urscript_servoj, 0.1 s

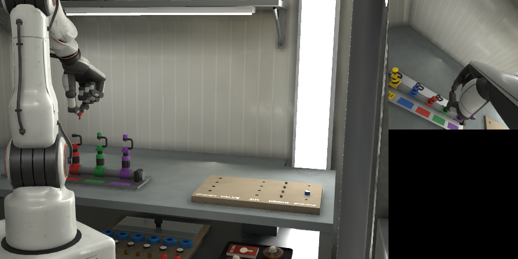R joints -52 -7 114 -35 48 24, 414 399 211, 0 -1 -100, 88 47 0, 0, tips 24 52 155, 26 80 158, 9 64 90, -14 61 80, -31 60 72. Torso joints 459. Base. Camera -445 -993 472, 69 70 -19, 71 -70 1
servoj([-0.9150, -0.1164, 1.9814, -0.6158, 0.8377, 0.4238])
rq_move(255)
set_thumb([0.024, 0.052, 0.155])
set_index([0.026, 0.080, 0.158])
set_middle([0.009, 0.064, 0.090])
set_ring([-0.014, 0.061, 0.080])
set_little([-0.031, 0.060, 0.072])
set_torso([0.459])
set_base([0.000, 0.000, 0.0000])

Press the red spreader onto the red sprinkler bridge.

servoj([-0.9459, -0.0863, 2.0035, -0.6202, 0.7836, 0.4904])
set_thumb([0.026, 0.062, 0.150])
set_index([0.028, 0.071, 0.153])
set_little([-0.031, 0.059, 0.073])
set_base([0.000, 0.000, 0.0001])
